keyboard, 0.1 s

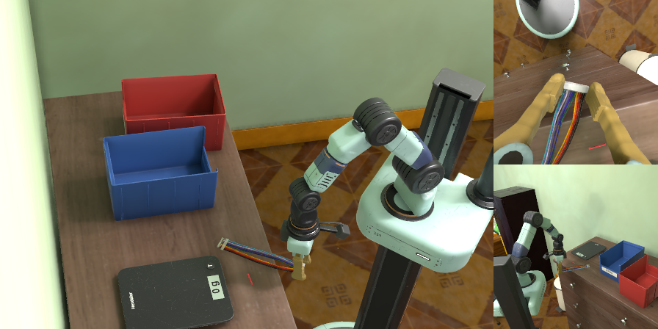R 225 1420 1079, 9 100 -3, -29 0 -96, 30. Camera 2385, 5 72 69, 100 -7 0

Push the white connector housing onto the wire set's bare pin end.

> a1 r2 x6
